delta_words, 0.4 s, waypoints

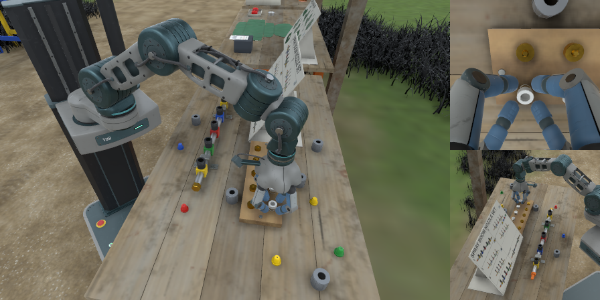R 117 543 422, 0 100 0, 82 0 58, 31, tips 0 -25 157, 25 0 157, 0 25 157, -25 0 157. Base. Camera 588, -1 65 76, 100 2 0

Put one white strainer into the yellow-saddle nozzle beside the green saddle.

R down 1 tipaway 0 close 8t500504500i496500500m500496500r504500500 B500500500
